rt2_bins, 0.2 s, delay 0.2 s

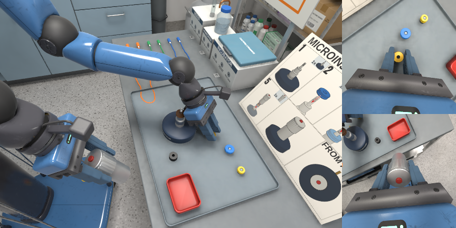R 402 -116 168, 51 1 -86, 2 -100 0, 46. L 674 50 39, 50 -31 -81, -52 -86 1, 25. Camera 521 -291 564, 4 62 -79, 100 -1 4

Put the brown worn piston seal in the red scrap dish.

0 128 128 128 128 128 128 157 128 128 128 129 128 127 255
